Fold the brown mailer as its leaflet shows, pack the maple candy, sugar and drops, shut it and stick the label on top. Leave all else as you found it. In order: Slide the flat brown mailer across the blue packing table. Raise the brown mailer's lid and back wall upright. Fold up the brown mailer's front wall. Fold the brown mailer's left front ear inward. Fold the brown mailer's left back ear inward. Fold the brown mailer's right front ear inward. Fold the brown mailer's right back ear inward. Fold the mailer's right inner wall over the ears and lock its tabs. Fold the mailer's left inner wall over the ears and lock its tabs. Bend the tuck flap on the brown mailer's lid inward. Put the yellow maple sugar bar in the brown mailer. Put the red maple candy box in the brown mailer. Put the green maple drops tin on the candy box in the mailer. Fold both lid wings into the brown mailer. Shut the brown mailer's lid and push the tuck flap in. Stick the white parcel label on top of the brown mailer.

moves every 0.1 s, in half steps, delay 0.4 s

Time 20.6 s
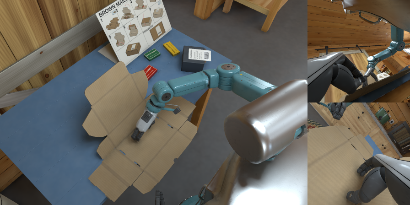C555 R495748383490599507436499423057t514512624i520585625m504584625e580698422 L513751319498521598506598480000t510455618i519458622m505450625e484712233

L483500536t502490496i498507497m500503498e492502523
Lt504474489i497518491m501508495
L496500503t506468484i496522487m501510493
L497500501498500499500t504477489i499516491m501508495
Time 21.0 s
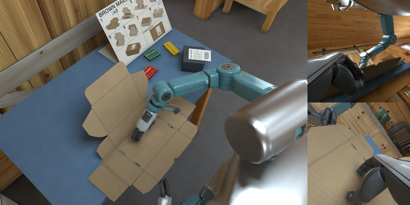C555 R495748383490599507436499423057t514512624i520585625m504584625e580698422 L515761335493520598501598480000t512463621i524451625m504450625e489723245

L500496500t505485493i503511494m500506496
L503476495t504493497i503504498m498504498
L500450491498504499500t503500500i505499501m500501500
L495422497496512500500t503508502i505495503m500498501
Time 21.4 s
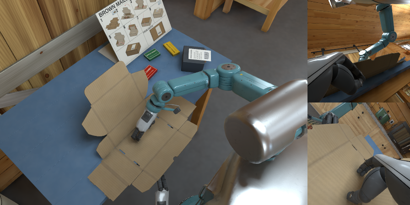C555 R495748383490599507437499423057t514512624i520584625m504584625e580698422 L513761339493520598501598480000t511457619i518456623m505452624e488724248

L485408508491520500500t501510502i502493503m500497501
L472416519487524500500i500495502e445420476
L462434530481526501500t501498500i499502499m500498500
L456454536478528502500t503481494i497513494m500503498
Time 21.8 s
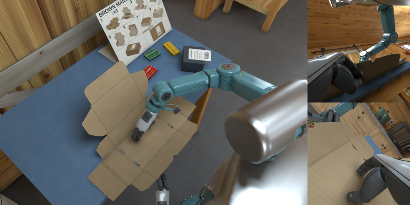C555 R495748383490599507437499423057t514511624i520584625m504584625e580698422 L514756338494521598502598479000t511457619i522456623m503452625e486721245

L457470534476528503500t505468486i496522488m501507496
L457484534475528505500t504474487i496516491
L456494536474526507500t503485493i497508496m501504498
L455502538470520509500t502494497i501505498m500502499
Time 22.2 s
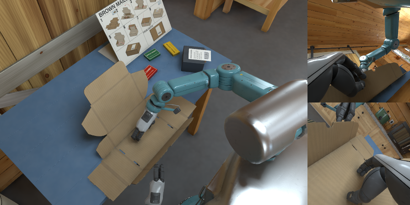C555 R495748383490599507437499423057t514511624i520584625m504584625e580698422 L510739341509530595497595470000t513465621i524450626m504453624e476706239

L458508537468514510500t502501500i504500501m500499501
L463516532469508511500t502508502i505495502m500497502
L469520529471504512500t500511503i501493503m500496503
L477520522477502510500t499510502
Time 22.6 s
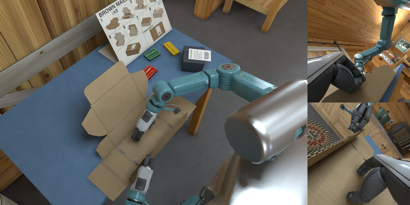C555 R495748383490599507437499423057t514511624i520584625m504584625e580698422 L502735347526546585486589456000t511456619i519456623m504453623e469695241

L483516516481502506500t499506501i500498501
L485516510486502504500t502488496i498509496m500501499
L485518512488500505500t504473489i497519490m500506496
L485520510491500504500t505467484i496522487m501509494
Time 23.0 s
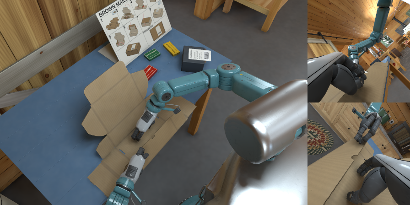C555 R495748383490599507437499423057t514511624i520584625m504584625e580698422 L496738353527565571476576440000t513462620i523452625m504452624e465687246

Lt505477489i499516491m501508496
L486518504495498502500t505486493i501510494m501505498
Lt504494497i502505498m501503500
Lt503501500i504500501m501500501
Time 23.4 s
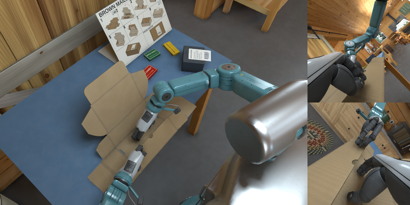C555 R495748383490599507437499423057t513512624i520584625m504584625e580698422 L495739354527572564472569434000t513459619i521455623m504452623e463684250

Lt502509503i504495503m501497503
Lt500510503i501493503m500497503
Li500495502
Lt501498499i499502499m500500501
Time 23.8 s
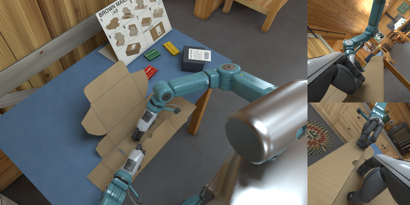C555 R495748383490599507437499423057t513512624i520584625m504584625e580698422 L494739355526573563471568433000t510457618i519455623m502452623e463683250

Lt503481493i497514493m500505498
Lt505468485i497521488m501509495
Lt505471486i497516490m501510495
Lt506476488i497512492
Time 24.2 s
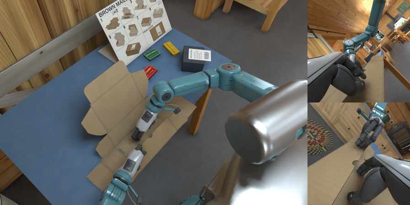C555 R495748383490599507437499423057t513511624i520584625m504584625e580698422 L494739355526574563471568432000t512466621i524449626m504451624e463683250

Li499513491
Lt507478489
hold
Lt506484492i500509495m496510495
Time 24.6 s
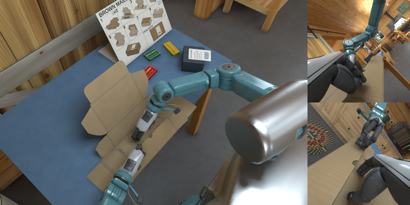C555 R495748383490599507437499423057t513512624i520584625m504584625e580698422 L494739355526574563471568432000t512455618i520460621m503451623e463683250

Lt505491496i500505498m496507497
Lt504499499i502500501m497504499
Lt504506502i504496503m500502500
Lt504511503i505492503m500499501
Lt502511503m500499501
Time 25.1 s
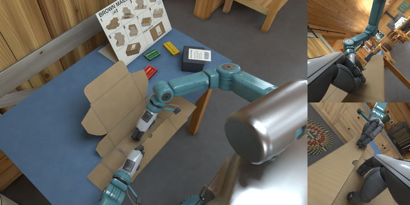C555 R495748383490599507437499423058t513511624i520584625m504584625e580698422 L493740354526574563471568432000t511454618i520459621m507449625e463683250

hold
hold
Lt503488496i500504498m500504498
Lt504473489i498513493m501509496
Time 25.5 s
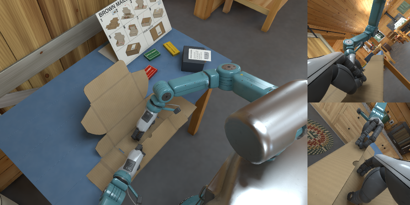C555 R495748383490599507437499423057t512511624i520584625m504584625e580698422 L494740355526574563471568432000t512457619i522457623m504449625e463683250

Lt505467484i497517490m501512494
L492512503498498499500t506472486i498516490m501512494
L497508496505496496500i500518489
L503500490514496491500t508476488
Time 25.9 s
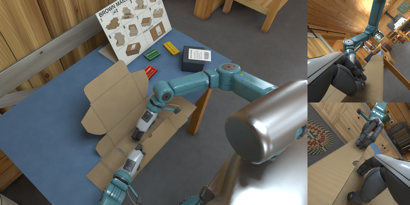C555 R495748383490599507437499423057t512511624i520584625m504584625e580698422 L494740355526574563471568432000t513465621i523456623m504449625e463683250

L511492483523494490500
L519488476530494486500e518532471
L529490470534490486500t508480490i500512493m502511494e522538471
L533496468533486488500t506487494i501508496m502508496e524540472
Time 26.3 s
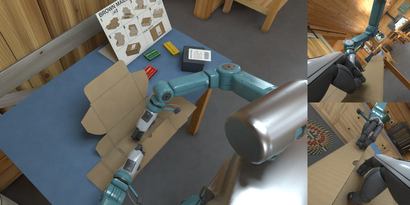C555 R495748383490599507437499423057t512511624i520584625m504584625e580698422 L494739355526572564472569433000t510455619i519459622m503450625e463684250

L538504466530480491500t505494497i502503499m502506497
L538512466527476492500t504501500i503499501m502503499
L536522458522474496500t503508502i503494503m501500500
L529528450515474501500t502510503i501492503
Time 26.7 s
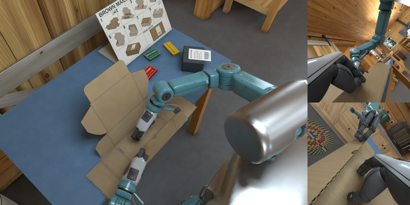C555 R495748383490599507437499423058t512511624i520584625m504584625e580698422 L499736350528555578481583448000t510454619i520460621m502450625e467691243

L513530437502482510500
L500528432488492514500t501505502
L495516454490498511500t502488496i499508497m501505498
L497506485495500504500t504473488i497517491m501509495
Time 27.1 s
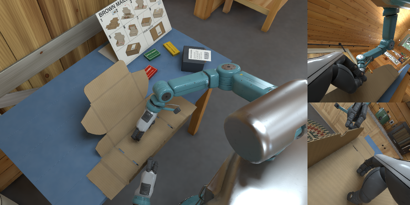C555 R495748383490599507437499423058t512511624i520584625m504584625e580698422 L506737343517537591493593464000t512457619i523457623m503450625e473700238

Lt505468483i496521488m501511493
Lt504476488i497516491m501509495
Lt505485493i501512494m500506497
Lt503492496i502506497m497504497
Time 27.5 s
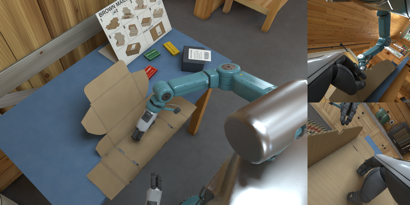C555 R495748383490599507437499423058t513511624i520583625m504584625e580698422 L507742330505540591489591461000t513463622i524452625m504451625e477698229

L497504501t503500499i504501500m497502499
L496504503t502508502i504496502m500499501
Lt501510502i501493502m500498501
hold
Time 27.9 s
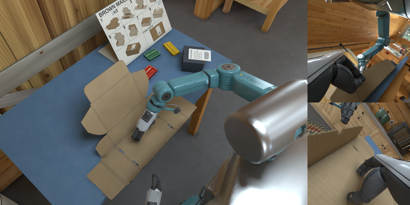C555 R495748383490599507437499423058t513511624i520583625m504584625e580698422 L507742330505541591489591460000t511456619i519455623m507450625e477698229

Lt501498500i499503499m500501499
Lt503481493i498511494m501507496
L494504499497502501500t505468485i497519489m502512493
L487508495491508504500t505472485i496516490
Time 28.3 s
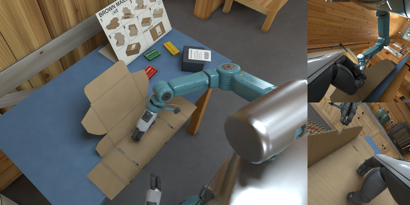C555 R495748383490599507437499422058t513511624i520583625m504584625e580698422 L507742331506541591489591460000t513462620i524451625m504450626e477698229

L479512493483514507500t504483492i498508495m501507496
L472516490477520510500t503492496i500505497m502505497
L459520488476522512500t503499499i503501500m502503499
L448520486477520510500t502506501i504495503m502501500
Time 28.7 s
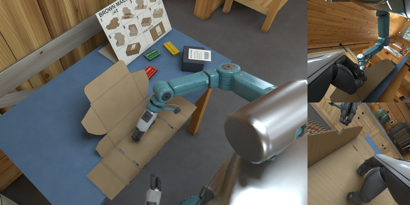C555 R495748383490599507437499422058t513511624i520584625m504584625e580698422 L507743330506541591488591460000t513455619i523458622m503452624e477698229

L431512498482516504500t499513503i502491504m501499501
L413502515488510496500
L412492542492506485500e471494546
L430484569492504473500t501497499i499503499m500501499e466500565
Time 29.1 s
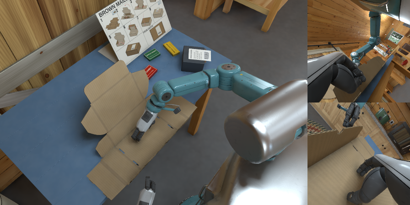C555 R495748383490599507437499422058t513511624i520583625m504584625e580698422 L501746328514555583476583449000t513454618i522458622m503451624e475691227

L455480585487504468500t503480493i497514494m501506497
L485484585484504467500t506468485i496522488m501510494
L504490574483508468500t505472486i495517490m501510494
L516494560484516475500t505476488i497513492
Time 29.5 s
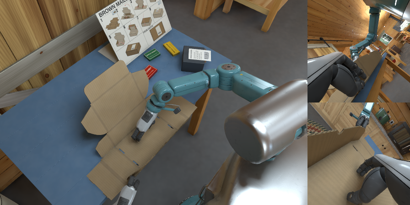C555 R495748383490599507437499422058t513511624i520583625m504584625e580698422 L486747330522562575473578444000t512466621i524450626m504451625e471687232

L524498549483526484500i499514491
L531502539483532489500t507476488i499515491
L538504531486532497500
L547504522493532505500t506483492i500510494m499510495
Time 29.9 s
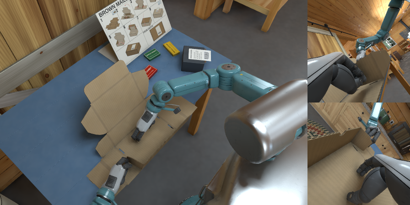C555 R495748383490599507437499422058t513511624i520583625m504584625e580698422 L481744346540562568489576437000t512455619i521459622m504451624e465688247

L548504516497530510500t504490496i500506497m499507497
L541506508500524509500t503497498i502501500m500504498
L528506503501518507500t503505501i504496502m502501500
L516504499500510504500t503510502i505493503m501499500
